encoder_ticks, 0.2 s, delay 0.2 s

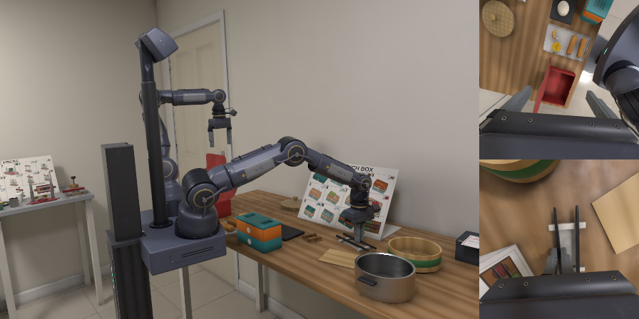R joints 10 68 -15 45 -6 63 81, 642 -355 27, 0 0 -100, -100 6 0, 7. L joints -20 -2 -6 97 -20 90 -54, 355 238 382, 0 0 -100, -93 -36 0, 110. Torso joints 590. Base. Camera -331 -1223 559, 47 87 -16, 88 -48 -5
2159,2819,1875,2558,1981,2763,2965,7,1823,2031,1985,3151,1825,3069,1438,110,590,0,0,2048

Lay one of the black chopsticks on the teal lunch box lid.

2157,2814,1874,2559,1981,2767,2965,4,1823,2031,1985,3151,1825,3068,1438,110,590,0,0,2048
